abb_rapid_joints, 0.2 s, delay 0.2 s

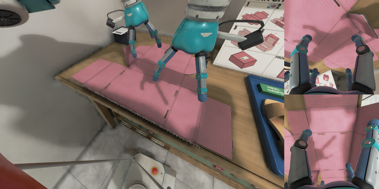R joints 62 12 -60 92 61 -102 -43, 382 13 135, -1 1 -100, -58 82 1, 125, tips 0 -69 123, 96 0 109, 0 69 124, -96 0 109. L joints 48 36 -39 89 64 -87 -56, 520 174 133, 12 -27 -96, 21 95 -24, 125, tips 0 69 123, 69 0 124, 0 -69 124, -70 0 124. Torso joints 479. Base. Head 22 51. Camera 146 30 306, 58 24 -78, 38 -93 0
T_ROB_R: MoveAbsJ [61.7,11.8,-59.8,92.0,60.7,-102.3,-43.4], vmax, fine, tool0;
T_ROB_R: g_MoveTo 124.8;
T_ROB_R: Set_thumb [0.0,-69.2,123.5];
T_ROB_R: Set_index [96.1,0.0,108.6];
T_ROB_R: Set_middle [0.0,69.0,123.6];
T_ROB_R: Set_ring [-96.2,0.0,108.6];
T_ROB_L: MoveAbsJ [48.2,36.2,-39.3,88.7,63.8,-86.7,-55.8], vmax, fine, tool0;
T_ROB_L: g_MoveTo 124.9;
T_ROB_L: Set_thumb [0.0,69.2,123.1];
T_ROB_L: Set_index [69.2,0.0,123.6];
T_ROB_L: Set_middle [0.0,-69.0,123.7];
T_ROB_L: Set_ring [-69.6,0.0,123.6];
Set_torso [479.0];
Set_base [0.0,0.0,0.0];
Set_head [22.3,51.2];

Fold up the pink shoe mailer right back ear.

T_ROB_R: MoveAbsJ [54.6,21.7,-52.6,91.1,60.8,-93.2,-30.4], vmax, fine, tool0;
T_ROB_R: g_MoveTo 92.9;
T_ROB_R: Set_thumb [0.0,-54.7,123.4];
T_ROB_R: Set_index [96.4,0.0,109.0];
T_ROB_R: Set_middle [0.0,49.8,123.5];
T_ROB_R: Set_ring [-95.6,0.0,108.4];
T_ROB_L: MoveAbsJ [51.6,38.4,-47.0,93.2,65.7,-93.8,-74.4], vmax, fine, tool0;
T_ROB_L: g_MoveTo 93.5;
T_ROB_L: Set_thumb [0.0,55.2,123.0];
T_ROB_L: Set_index [49.7,0.0,123.4];
T_ROB_L: Set_middle [0.0,-49.6,123.5];
T_ROB_L: Set_ring [-49.8,0.0,123.5];
Set_base [-0.2,0.0,0.0];
Set_head [22.1,51.2];
